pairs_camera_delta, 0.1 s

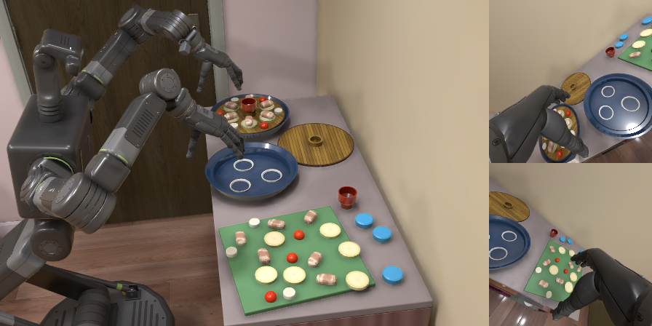R -72 -27 1359, 5 81 58, 100 -9 4, 96, tips 15 -12 123, 21 106 124, 4 106 125, -13 107 122, -28 104 102. L -75 -226 1691, 5 81 58, -100 9 -4, 96, tips 15 12 123, 21 -106 124, 4 -106 125, -13 -107 122, -28 -104 102. Base. Camera 1063, -5 -81 -58

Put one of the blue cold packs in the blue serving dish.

R: position x=+2 y=+0 z=+0 rotation rx=+0.0 ry=-0.1 rz=+0.1 | L: position x=+2 y=+0 z=+0 rotation rx=+0.0 ry=+0.0 rz=+0.1 | base forward=+49 left=-9 turn_left=+5.3
